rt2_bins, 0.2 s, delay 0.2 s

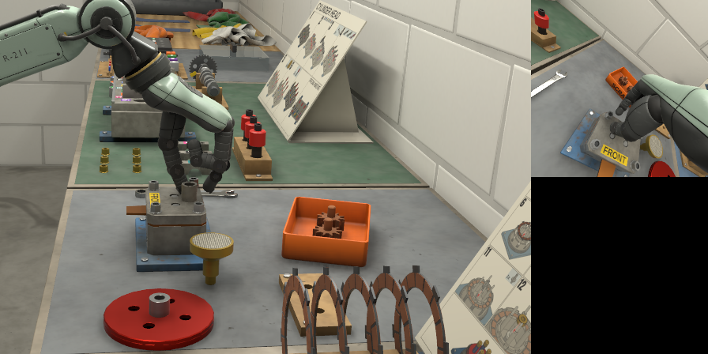R 513 228 91, 0 0 -100, 89 45 0, 7, tips 19 37 148, 21 75 150, 8 52 85, -13 48 79. Camera 911 -761 452, -27 91 -31, 95 30 5

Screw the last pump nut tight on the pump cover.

0 123 137 128 128 128 128 239 128 128 128 128 128 128 128 128 129 128 128 128
